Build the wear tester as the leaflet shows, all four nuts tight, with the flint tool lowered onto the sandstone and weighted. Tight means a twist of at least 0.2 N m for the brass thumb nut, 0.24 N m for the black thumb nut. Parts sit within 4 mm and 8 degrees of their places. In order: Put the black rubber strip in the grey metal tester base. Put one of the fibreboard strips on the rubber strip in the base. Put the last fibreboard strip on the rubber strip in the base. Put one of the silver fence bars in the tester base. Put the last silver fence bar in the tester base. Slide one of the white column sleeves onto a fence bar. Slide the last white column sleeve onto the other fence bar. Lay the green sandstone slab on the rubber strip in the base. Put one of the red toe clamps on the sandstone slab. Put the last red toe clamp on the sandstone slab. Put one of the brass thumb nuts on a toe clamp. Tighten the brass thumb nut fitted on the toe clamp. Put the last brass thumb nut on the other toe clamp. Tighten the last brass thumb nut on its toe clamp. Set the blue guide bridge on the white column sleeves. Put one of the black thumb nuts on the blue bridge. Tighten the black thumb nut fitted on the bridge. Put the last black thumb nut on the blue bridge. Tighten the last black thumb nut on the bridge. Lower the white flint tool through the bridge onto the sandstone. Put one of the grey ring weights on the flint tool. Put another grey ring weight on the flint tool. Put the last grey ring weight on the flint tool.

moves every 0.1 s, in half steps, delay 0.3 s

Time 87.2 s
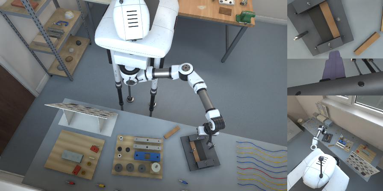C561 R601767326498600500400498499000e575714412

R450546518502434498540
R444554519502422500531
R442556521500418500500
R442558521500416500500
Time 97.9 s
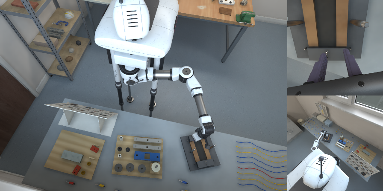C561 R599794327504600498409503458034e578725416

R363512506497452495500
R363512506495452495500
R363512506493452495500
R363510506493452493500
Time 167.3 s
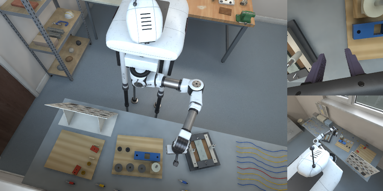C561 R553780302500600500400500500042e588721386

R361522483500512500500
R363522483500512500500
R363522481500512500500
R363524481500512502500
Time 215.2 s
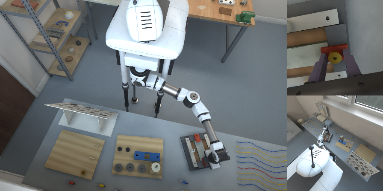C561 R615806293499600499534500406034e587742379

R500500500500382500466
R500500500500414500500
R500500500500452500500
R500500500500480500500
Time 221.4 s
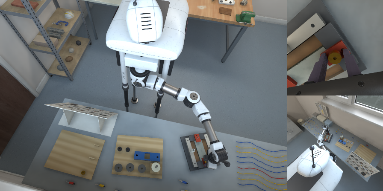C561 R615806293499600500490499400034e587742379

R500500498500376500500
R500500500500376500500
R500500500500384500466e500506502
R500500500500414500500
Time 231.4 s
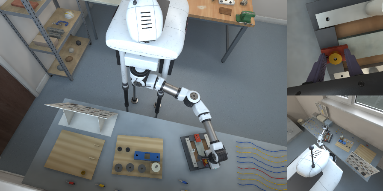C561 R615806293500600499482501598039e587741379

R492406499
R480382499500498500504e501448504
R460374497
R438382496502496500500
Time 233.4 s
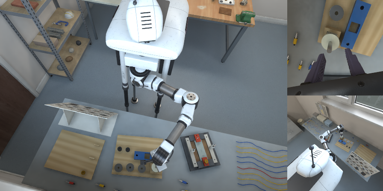C561 R525772287500600500458500591043e575719362

R364510491500488502500
R364510491500488500500
R362512491500490500500
R362512489498490500500
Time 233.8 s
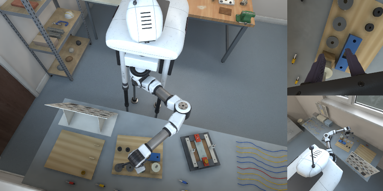C561 R496774285500600500452500588043e561719348

R362512489498490502500
R362512489498490502500
R362512491500490500500
R364514491500490500500
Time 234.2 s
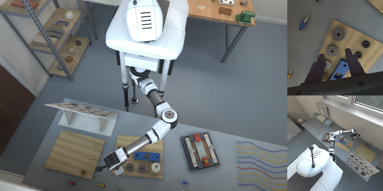C561 R467777283500600501445500583043e541719335

R368528490500490500500
R374544491498490502500
R388570491498490502500
R406590492498492500500
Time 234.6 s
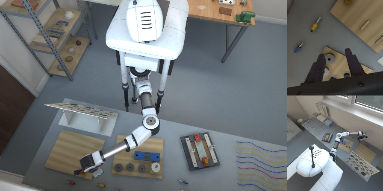C561 R439779281500600501439499579043e516721328

R438598494
R464594496498498502500
R488572496
R496548497
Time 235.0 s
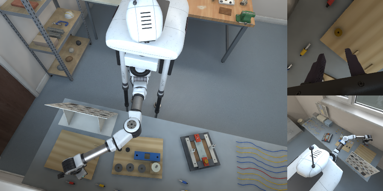C561 R415793280501600501433500574043e492729327

R500522498
R500508500500500500500
hold
hold
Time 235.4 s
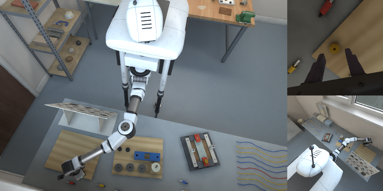C561 R410808279500600500432500574043e486738328

R500520500500498500500
R500538498500496500500
R500542498
R500530498
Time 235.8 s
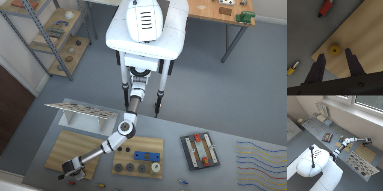C561 R410809279500600500432500574043e486738328

R500518500
R500506500
hold
R500498500500500500460
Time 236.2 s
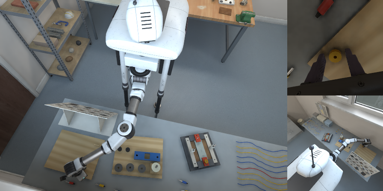C561 R410817279500600500431500572043e485742328

R500500500500500500460
R500500500500500500460
R500500500500500500460
hold
hold
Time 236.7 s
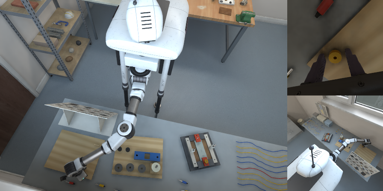C561 R410817279500600500431500572040e485742328

R500498500
R500486500
R500474500
R500472500
R500478500
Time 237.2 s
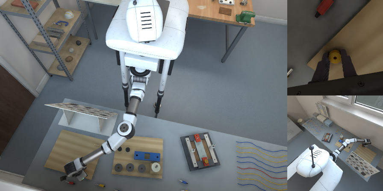C561 R410817279500600500431500572024e485742328

R500488500
hold
hold
R510476504500496500500
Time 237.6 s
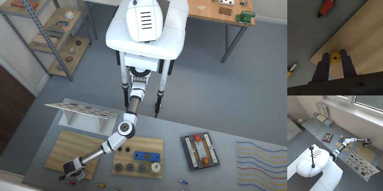C561 R410812279500600500431500572024e485740328

R525452508500486500500
R562442516500468500500
R599454527500450500500e623470490
R624470533500436500500
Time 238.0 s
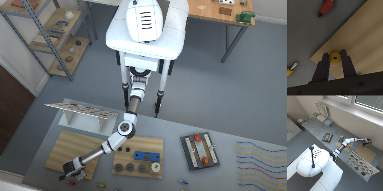C561 R411810279500600500430500572024e486739328

R632484536502430500500
R635494539502430500500
R635498539502430500500
R636500537502430498500
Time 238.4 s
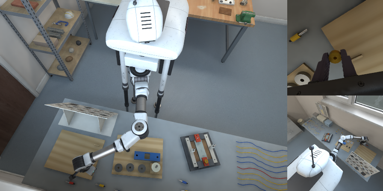C561 R428800284500600499411500546024e509732326

R636500537502430498500
R636498537500428500500
R635498539500428500500
R635498539500430500500
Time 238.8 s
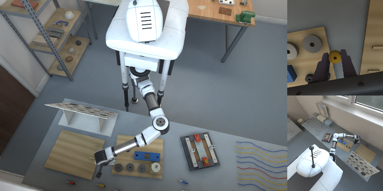C561 R456799292500600500400500498024e537727332

R636498537502430500500
R634498537502430500500
R634496537502430498500e583488595
R633498539500430498500
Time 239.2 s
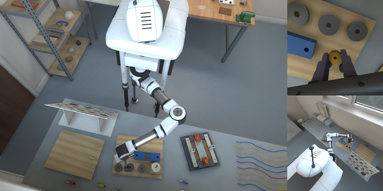C561 R484799299500600499414499450024e560723346

R633498539500430500500
R634496537500430500500
R634496537500430500500
R634498537500430500500
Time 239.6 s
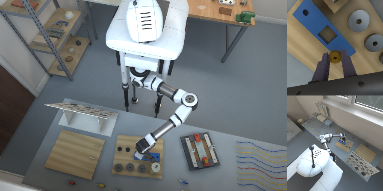C561 R511798307500600500449500414024e578720366

R633498539502430500500
R633498539502432498500
R634498537500432498500e516498584
R632498536500430500500
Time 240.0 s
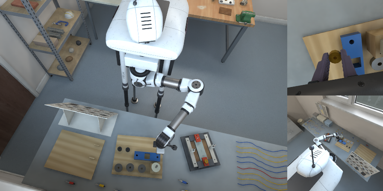C561 R539797314499600499497499400024e589717388

R632496536500430500500
R633496539500430498500
R631498538500432498500
R624500535500436500500
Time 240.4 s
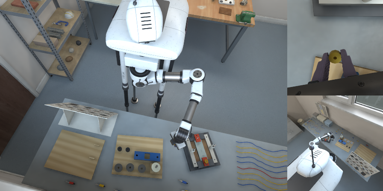C561 R567797322499600500546500411024e592717407

R610500531500444500500
R585502524500456498500
R560506516500468498500
R533512508500482498500
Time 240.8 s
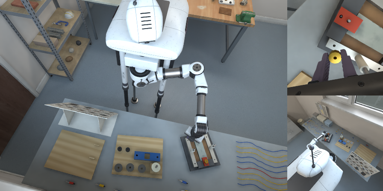C561 R594797330499600500582500443024e593716418

R512518502
R500514500
hold
hold
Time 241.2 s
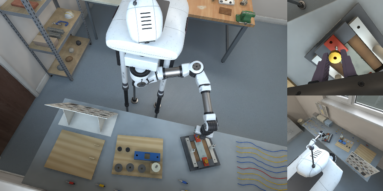C561 R608798333500600500594500465024e593717420

hold
R502500500498500502500
R504502501
R504504501498500502500
R502506500
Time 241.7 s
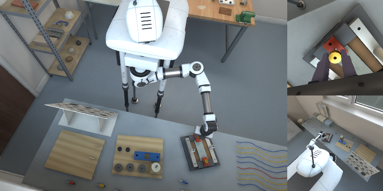C561 R608800333500600500594500465024e593718420

R502508500
R500510500
R500510500
R500512500
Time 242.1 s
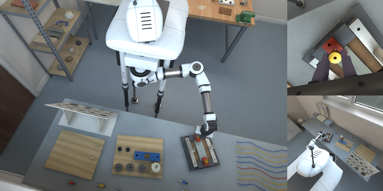C561 R608800333499600498594500465024e593719421

R500512500
R500512500
R500510500
R500508500
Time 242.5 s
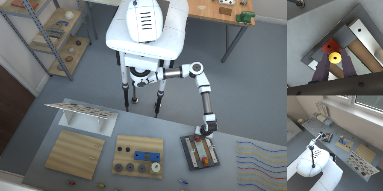C561 R608803333499600498594500465024e593720421

R500506502
R500500500
hold
hold
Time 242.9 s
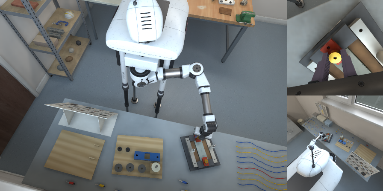C561 R608804333499600498594500465024e594721420

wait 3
R500500502500532500500
R500500502500568498500
R500500502500596498500
R500500502498608498500
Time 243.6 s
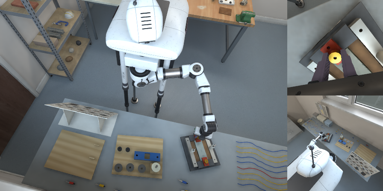C561 R608804333499600498593500464024e594721420

R500500502498614498500
R500500502498616498500
R500500502500618498500
R500500502500618498500e503520509
